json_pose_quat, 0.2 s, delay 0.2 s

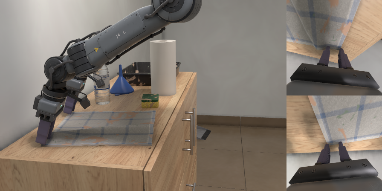R 479 -106 825, 34 0 -94, 0 100 0, 30. L 480 163 825, 34 0 -94, 0 100 0, 30. Base. Camera 131 1029 1173, 6 -96 -26, -100 -6 -4
{"right": {"position": [0.479, -0.106, 0.825], "rotation": [0.172, -0.001, 0.985, 0.000], "gripper": 0.030}, "left": {"position": [0.480, 0.163, 0.825], "rotation": [0.173, 0.000, 0.985, -0.002], "gripper": 0.030}, "base": [0.000, 0.000, 0.000]}

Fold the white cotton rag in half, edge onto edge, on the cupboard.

{"right": {"position": [0.479, -0.106, 0.822]}, "left": {"position": [0.479, 0.163, 0.821]}}
